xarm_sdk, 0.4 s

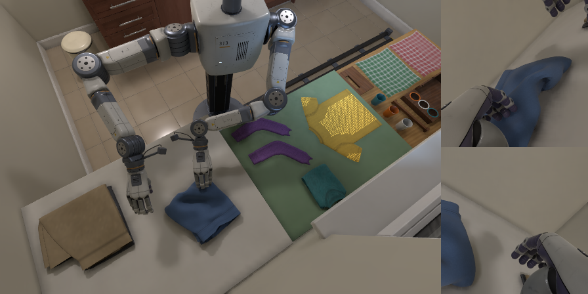R 640 -446 102, 37 -2 -93, 93 -4 37, 68, tips 15 5 125, 21 89 126, 4 88 125, -13 89 122, -28 91 109. L 578 -246 31, 36 -5 -93, -93 12 -36, 68, tips 15 -5 125, 21 -89 125, 4 -88 125, -12 -90 121, -27 -91 109. Base. Camera 796 -230 914, -36 11 -93, 22 97 3
right.set_servo_cartesian([640.5, -446.5, 102.4, 158.1, 0.1, 87.4])
right.set_gripper_position(604)
right.move_thumb(14.6, 5.4, 124.5)
right.move_index(21.3, 88.8, 125.6)
right.move_middle(3.7, 88.5, 125.1)
right.move_ring(-12.6, 89.2, 121.7)
right.move_little(-27.8, 90.9, 108.6)
left.set_servo_cartesian([578.0, -246.1, 31.2, -159.0, -0.1, -97.6])
left.set_gripper_position(603)
left.move_thumb(14.8, -5.4, 124.5)
left.move_index(21.0, -88.6, 125.4)
left.move_middle(4.0, -88.5, 125.4)
left.move_ring(-12.2, -89.5, 121.5)
left.move_little(-27.3, -91.0, 108.6)
base.move(0.0, 0.0, 0.0)

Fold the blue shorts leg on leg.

right.set_servo_cartesian([640.7, -446.7, 102.5, 158.1, 0.1, 87.4])
right.set_gripper_position(601)
right.move_thumb(14.7, 5.8, 124.5)
right.move_index(21.3, 89.0, 125.6)
right.move_middle(3.7, 88.1, 125.1)
right.move_ring(-12.6, 89.3, 121.7)
right.move_little(-28.0, 90.8, 108.3)
left.set_servo_cartesian([591.8, -248.0, 26.9, -159.0, -0.1, -97.6])
left.move_thumb(14.9, -5.1, 124.5)
left.move_index(20.9, -88.8, 125.4)
left.move_middle(3.9, -88.1, 125.3)
left.move_ring(-12.2, -89.4, 121.5)
left.move_little(-27.3, -91.2, 108.8)
